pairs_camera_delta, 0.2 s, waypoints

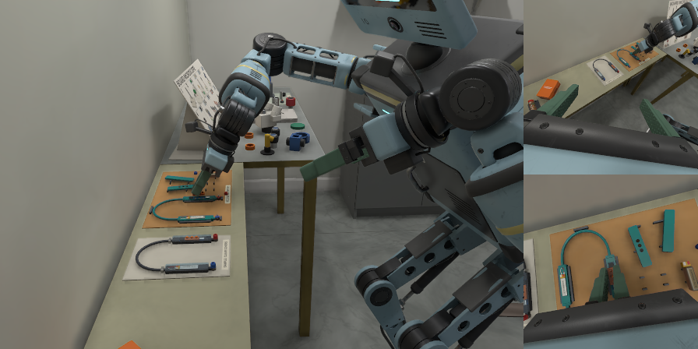R -161 35 1080, -49 81 32, -6 -41 91, 11. L 104 -17 611, -64 34 69, 66 -22 72, 110. Base. Camera 504, -1 -91 -41

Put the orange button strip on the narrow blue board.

R: position x=-1 y=+7 z=+5 rotation rx=+0.0 ry=+0.0 rz=+0.0 grip=-2 | L: position x=+0 y=+0 z=+0 | base forward=+0 left=+0 turn_left=+0.0
